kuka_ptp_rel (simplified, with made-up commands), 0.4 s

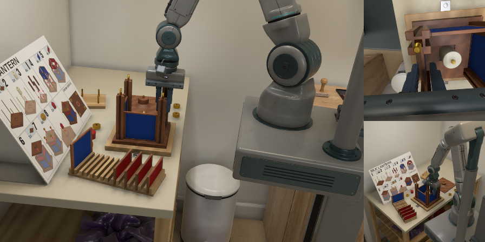R joints 25 25 20 135 -22 22 -84, 407 -39 114, 0 1 -100, 99 15 0, 19. Torso joints 549. Base. Camera 170 1045 619, 14 -89 -44, -98 -20 8

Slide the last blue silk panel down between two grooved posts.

PTP_REL {A1 2.19, A2 -7.25, A3 6.90, A4 -4.88, A5 7.94, A6 11.89, A7 -1.72}
